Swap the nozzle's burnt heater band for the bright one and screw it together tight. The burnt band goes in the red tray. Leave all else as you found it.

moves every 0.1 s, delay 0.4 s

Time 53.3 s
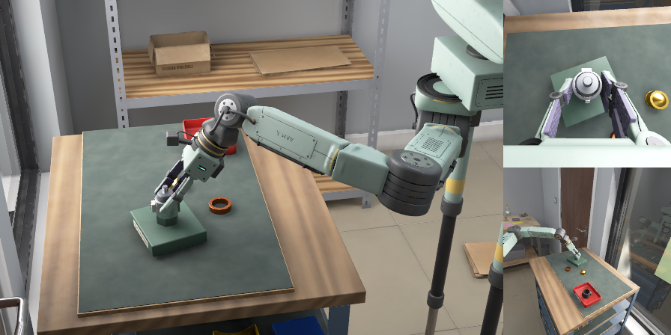C532 R455724573441580494490500599045e567685529

hold
hold
hold
hold
hold
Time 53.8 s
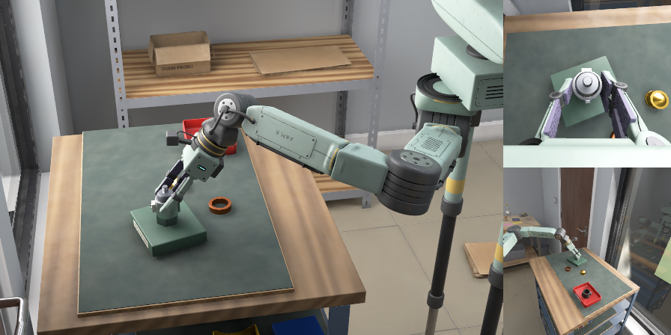C532 R455724573441581494490500599046e567685529

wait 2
R507491501500500500504
R516483504
R527481510500501499500
R534488516500502498500
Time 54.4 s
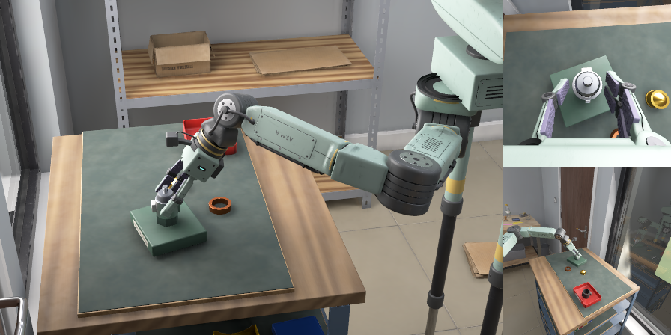C532 R455724572442581494490500599062e567685529

R537498523500503498500
R537508527500503498500
R536517530500503497500
R532522529500503497500
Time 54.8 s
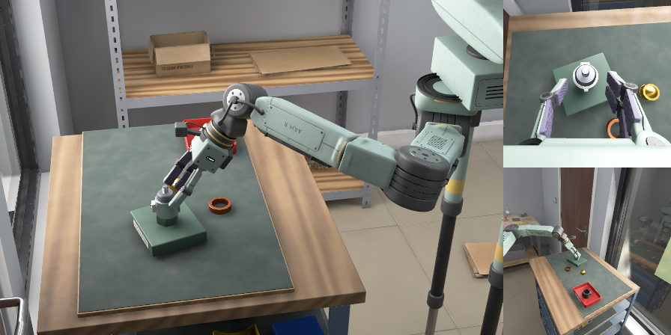C532 R461718575442581494490500600066e571682528

R525523525501502497500
R518521519501502498500
R511517514
R504512508
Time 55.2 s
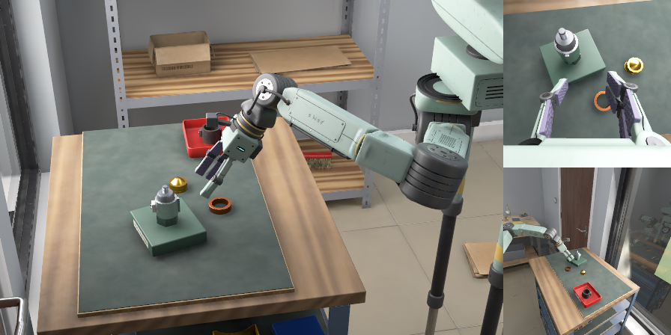C532 R476721585444583497494500600066e577680526

R500508503
R498505501
hold
hold
